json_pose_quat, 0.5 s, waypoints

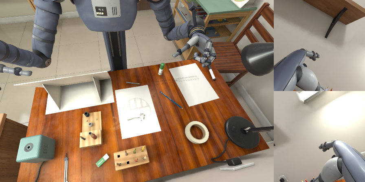R 563 -219 425, 30 90 -33, 93 -20 29, 96, tips 15 -12 123, 24 105 124, 6 106 125, -10 40 66, -21 39 60. L 447 293 371, 64 -74 -22, -74 -51 -43, 96, tips 15 12 123, 24 -105 124, 6 -106 125, -10 -39 70, -21 -39 62. Base. Camera 764 70 708, -50 7 -86, 9 100 3
{"right": {"position": [0.563, -0.219, 0.425], "rotation": [0.263, -0.578, -0.574, -0.518], "gripper": 0.096, "thumb": [0.015, -0.012, 0.123], "index": [0.024, 0.105, 0.124], "middle": [0.006, 0.106, 0.125], "ring": [-0.010, 0.040, 0.066], "little": [-0.021, 0.039, 0.060]}, "left": {"position": [0.447, 0.293, 0.371], "rotation": [0.124, 0.618, -0.477, 0.612], "gripper": 0.096, "thumb": [0.015, 0.012, 0.123], "index": [0.024, -0.105, 0.124], "middle": [0.006, -0.106, 0.125], "ring": [-0.010, -0.039, 0.070], "little": [-0.021, -0.039, 0.062]}, "base": [0.000, 0.000, 0.000]}

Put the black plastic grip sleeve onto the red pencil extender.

{"right": {"position": [0.559, -0.199, 0.430], "rotation": [0.279, -0.565, -0.588, -0.507], "index": [0.023, 0.106, 0.124], "middle": [0.005, 0.106, 0.125], "ring": [-0.010, 0.040, 0.067], "little": [-0.022, 0.039, 0.061]}, "left": {"index": [0.023, -0.106, 0.124], "middle": [0.005, -0.106, 0.125], "ring": [-0.010, -0.041, 0.066], "little": [-0.021, -0.039, 0.060]}, "base": [0.000, 0.000, 0.001]}
